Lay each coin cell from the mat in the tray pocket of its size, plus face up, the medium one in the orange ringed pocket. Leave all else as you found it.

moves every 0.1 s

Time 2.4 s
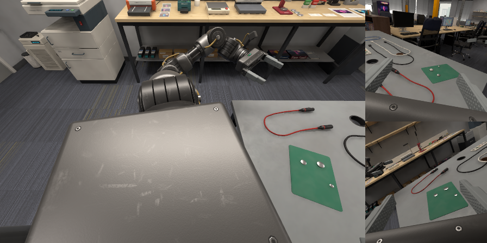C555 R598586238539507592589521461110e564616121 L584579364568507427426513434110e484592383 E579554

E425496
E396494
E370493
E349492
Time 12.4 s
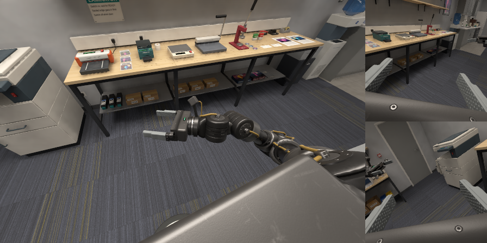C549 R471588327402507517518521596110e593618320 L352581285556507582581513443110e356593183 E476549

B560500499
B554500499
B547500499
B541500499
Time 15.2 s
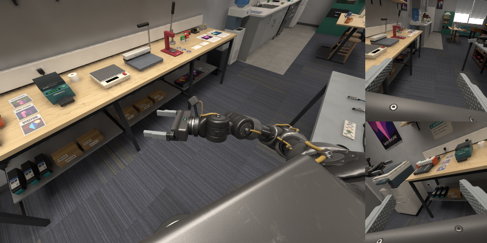C549 R471588327402507517518521596110e597611325 L352581286556507582581513443110e356593184 E476549

B556496422
B557496422
B559495419
Re502497502 B561495416
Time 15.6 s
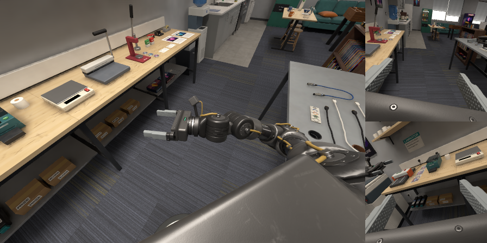C549 R471588328402507517518521596110e598610326 L352581286556507582581513443110e356593184 E476549

L501500502 B561495417
B563495414
B564494412
Re502497501 B564494412
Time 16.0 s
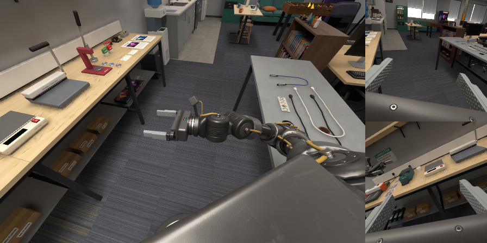C549 R471588328402507517518521596110e598609327 L352581286556507582581513443110e356593184 E476549

B564494413
B565494413
B565494411
B565494412
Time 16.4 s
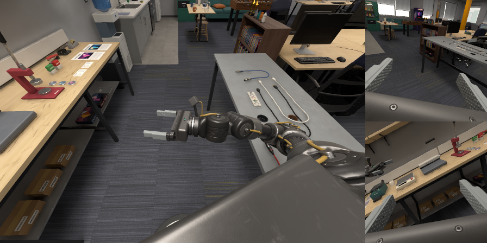C549 R471588327402507517518521596110e598609327 L352581286556507582581513443110e356593184 E476549

B565494412
B563494415
B563494414
B561494417
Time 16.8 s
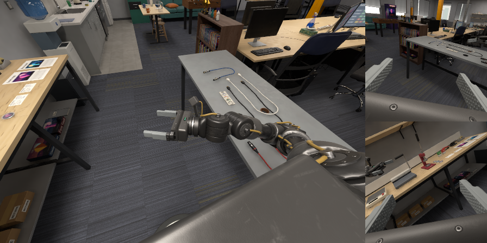C549 R471588327402507517518521596110e599609326 L352581286557507582581513443110e356593184 E476549

B561494419
B561495420
B559495423
Re498504498 B557495424
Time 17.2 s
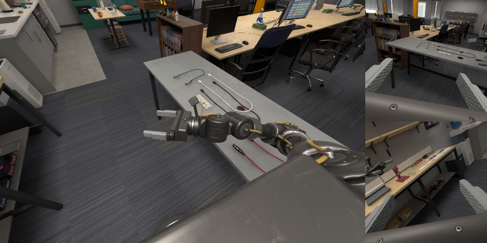C549 R471588327402507517518521596110e599609326 L352581286556507582581513443110e356593184 E476549

B555496428
B553496432
B552496433
Re498504497 B549496436
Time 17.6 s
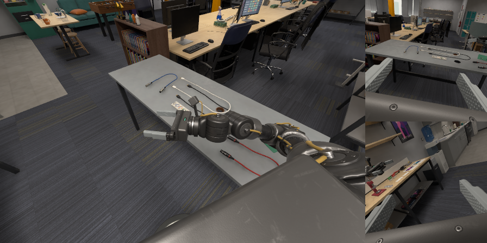C549 R471588327402507517518521596110e598610326 L352581286556507582581513443110e356593184 E476549

L501500500 B547497441
B545497444
B542498448
Re497505498 B539498450
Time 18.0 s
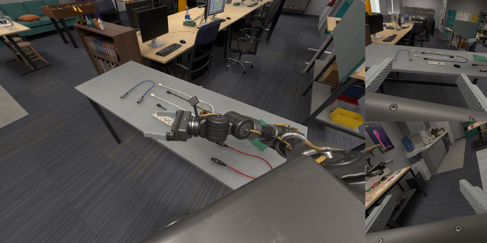C549 R471588327402507517518521596110e597611325 L352581286556507582581513443110e356593184 E476549

B536498455
B534498457
L500499499 B531499462
R500500500e497504497 B528499467
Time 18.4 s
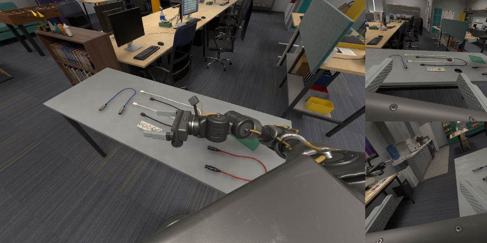C549 R471588327402507517518521596110e597612324 L352581286556507582581513443110e356593183 E476549

Re497506496 B525499471
B521500474
B518500478
Re498503498 L500499498 B515500482
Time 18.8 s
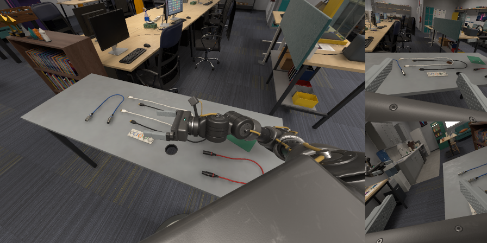C549 R471588327402507517518521596110e596613323 L352581286556507582581513443110e356593183 E476549

B512500484
R500500499e489517489 L500500498 B508500488
B505500492
hold
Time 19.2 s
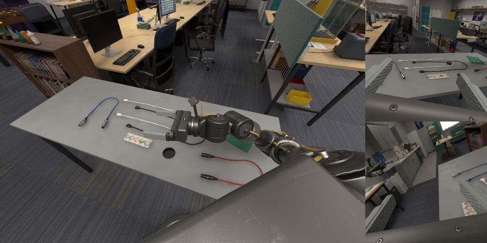C549 R471588327402507517518521596110e593618320 L351581285556507582581513443110e356593183 E476549

R500499499
hold
hold
hold
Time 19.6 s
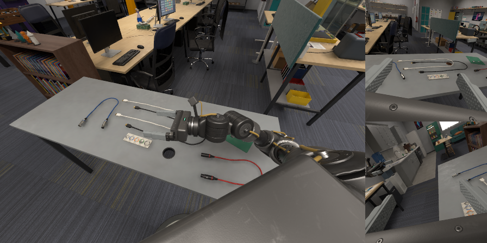C549 R471588327402507517518521596110e593618321 L351581285556507582581513443110e356593184 E476549

hold
hold
hold
R503505507499503499460
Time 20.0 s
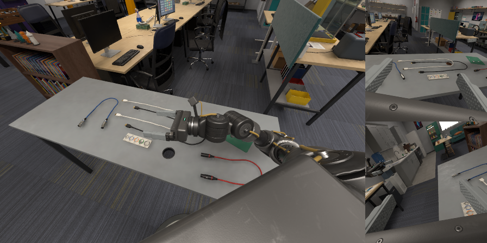C549 R471588328402507517519521596110e593618321 L351581285556507582581513443110e356593183 E476549

R506511515497506497460
R511517524495509495460
R516522531493512494500
R521527535492514493460
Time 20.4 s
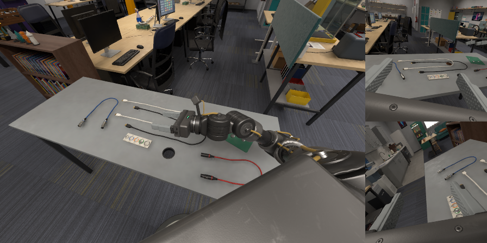C549 R476596338406516530533527590073e597617319 L351581285556507582581513443110e356593183 E476549

R525529536492516492460
R528529534491516492466
R531528532491516492500
R534528530491517491500
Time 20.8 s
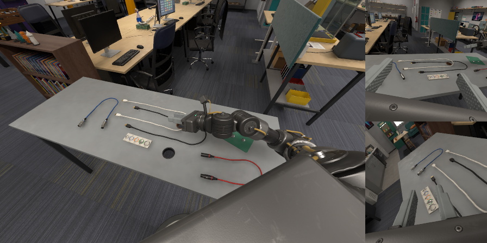C549 R488608352418531547556532576031e605613317 L351581285556507582581513443110e356593183 E476549

R537527526492516491500
R540527524492516492500
R543527522491516492500
R544525518491516491500
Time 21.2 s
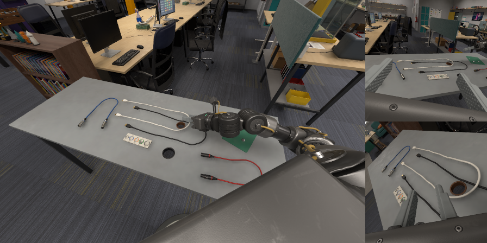C549 R505619362434547559575533557031e613606316 L351581285556507582581513443110e356593183 E476549

R546524515491517491500
R548523512491517492500
R550523509491516492500
R552522506491516491500
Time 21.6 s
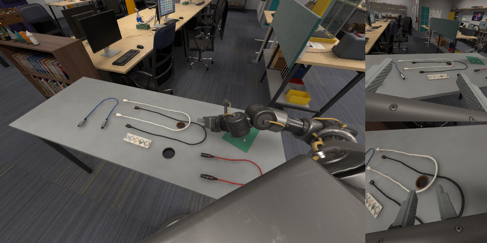C549 R525628366456561565590529534031e622594317 L351581285556507582581513443110e356593183 E476549

R554521504491516491500
R555521501492516491500
R555521498491516491500
R556520495491516492500
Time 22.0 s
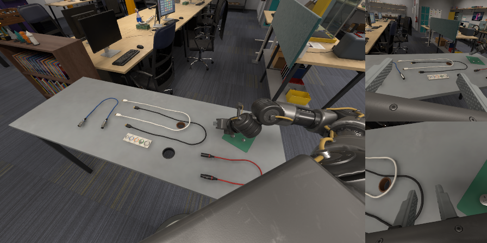C549 R547636366478573565597521509031e627583318 L351581285556507582581513443110e356593183 E476549

R557520494491516492500
R558521490490516491500
R556520488491516491500
R552520488491515492500
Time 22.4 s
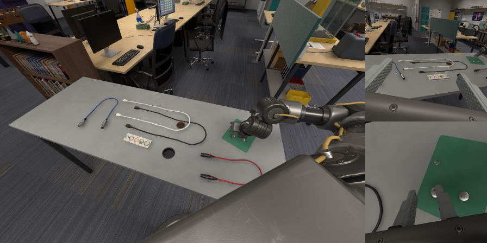C549 R571644362501582558598509485031e630576317 L351581285556507582581513443110e356593183 E476549

R548520488492514492500
R536518490494510494500
R524515493496506496500
R512510497498503498500
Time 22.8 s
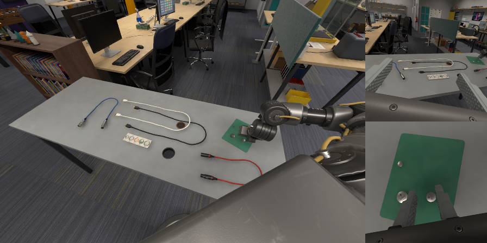C549 R584651359514585550596500472031e632573315 L351581285556507582581513443110e355593183 E476549

R504504499
hold
hold
R499506500
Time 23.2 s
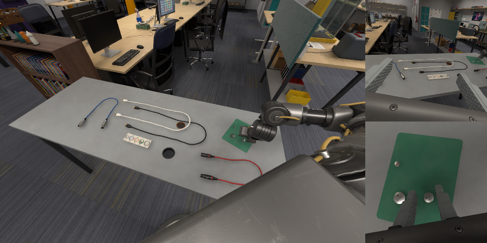C549 R585652359515585550596500472031e633573315 L351581285556507582581513443110e356593183 E476549

R500513499
R500515499
R500513499
R500509499
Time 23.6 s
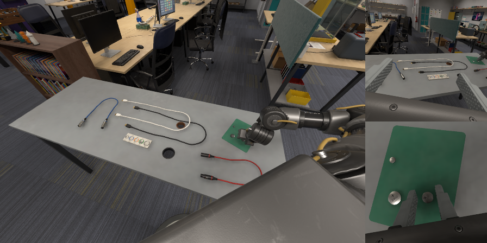C549 R585658359515585550596500472031e633575313 L351581285556507582581513443110e355593183 E476549

R500506500
hold
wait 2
R500500500500500500490
hold
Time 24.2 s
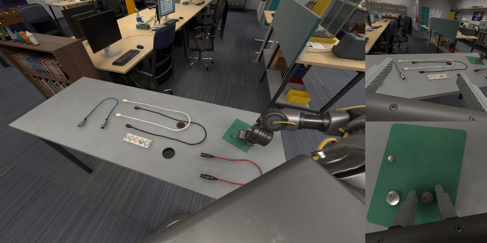C549 R585659359515585550596500472031e633576313 L351581285556507582581513443110e356593183 E476549

hold
hold
R500500500500500500495
hold
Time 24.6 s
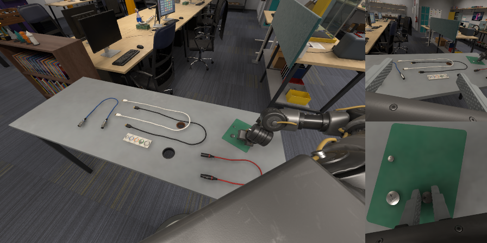C549 R585659359515585550596500472019e633576313 L351581285556507582581513443110e356593183 E476549

hold
hold
R497492499
R494484499
R490483500500499500500
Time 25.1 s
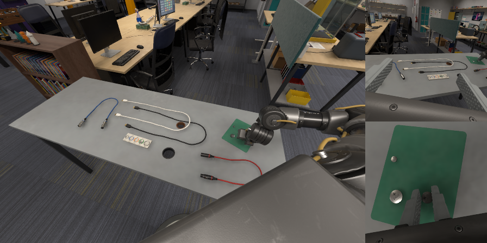C549 R583656358515585550596500472019e632576314 L351581285556507582581513443110e355593183 E476549

R488487500500498500500e490502513
R487489500499498500500e489499516
R487489500500498500500e487493519
R486490500500497500500e486486522
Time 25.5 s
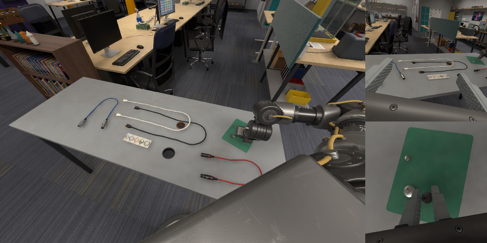C549 R578651358513585550597500475019e628576320 L351581285556507582581513443110e356593183 E476549

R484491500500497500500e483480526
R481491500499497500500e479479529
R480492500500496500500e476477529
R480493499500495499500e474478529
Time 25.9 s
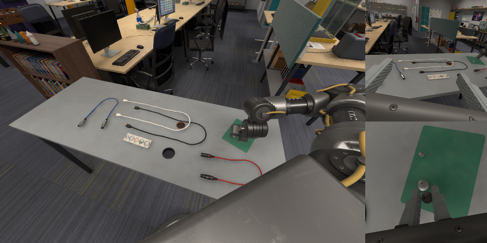C549 R570647358510585551598501480019e620567332 L351581285556507582581513443110e356593183 E476549

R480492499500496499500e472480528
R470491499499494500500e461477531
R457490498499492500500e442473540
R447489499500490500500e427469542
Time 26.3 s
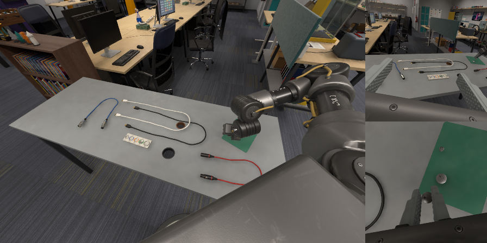C549 R558643358505585552599501489016e602557345 L351581285556507582581513443110e355593184 E476549

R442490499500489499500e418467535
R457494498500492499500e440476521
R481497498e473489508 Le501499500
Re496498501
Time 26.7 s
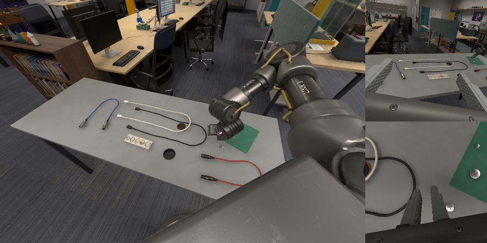C549 R542642357501585552600500499016e580550355 L352584285556507582581513443110e357594183 E476549

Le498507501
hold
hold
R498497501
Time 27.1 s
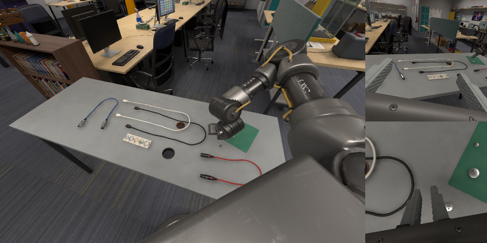C549 R541641357500585552600500499016e578549355 L351582285556507582581513443110e356594183 E476549

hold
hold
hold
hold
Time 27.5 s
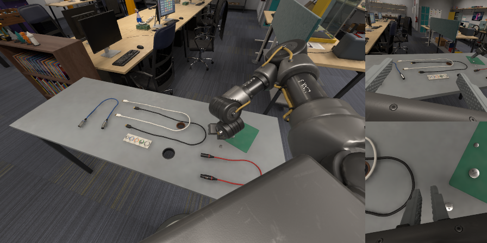C549 R541641357500585552600500499016e579549355 L351582285556507582581513443110e356594184 E476549

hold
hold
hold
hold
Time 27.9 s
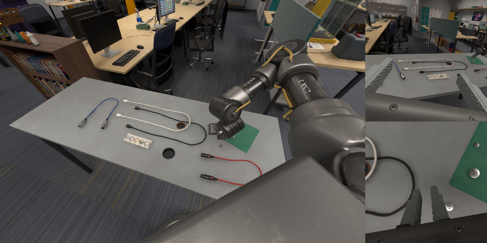C549 R541641357500585552600500499016e579549355 L351582285556507582581513443110e356594184 E476549

hold
hold
R504504496500499500515e501499499
R510508492e503501499
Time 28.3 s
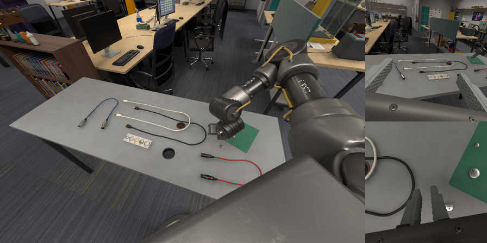C549 R542642357500585552600500500016e579549355 L351582285556507582581513443110e356594184 E476549

R514512489500498500500e509508499
R515516487499498500500e516515496
R514520487499497500500e524523492
R513522489499497500500e533528488
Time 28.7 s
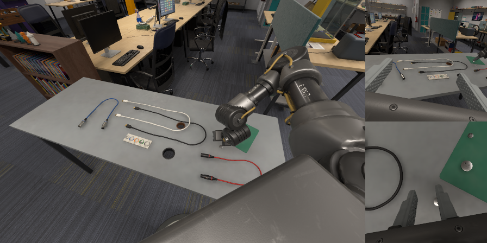C549 R548648352499586552600500503031e585555353 L351582285556507582581513443110e356594184 E476549

R510523491
R507521494500498501500
R503517497
R503514498
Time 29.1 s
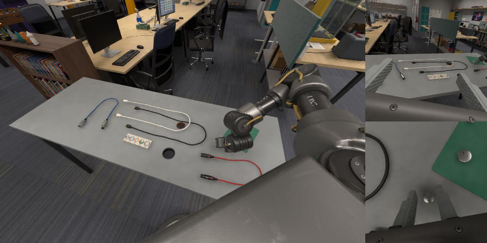C549 R551657349497586551600500506031e597564347 L351582285556507582581513443110e356594184 E476549

R500509499500500500500
R500506499
R499503500
hold
